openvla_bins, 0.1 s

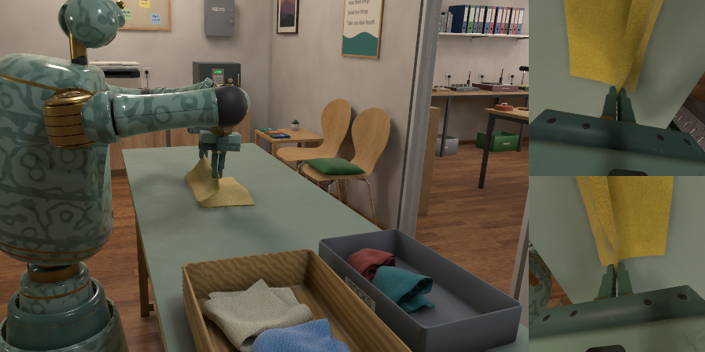R -136 -7 1360, -11 96 27, 95 2 31, 6. L -204 -72 1590, -10 96 26, -95 -1 -31, 4. Base. Camera 469, 2 -96 -28

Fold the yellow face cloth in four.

133 131 130 128 128 129 16 133 131 131 128 128 129 0 128 128 128
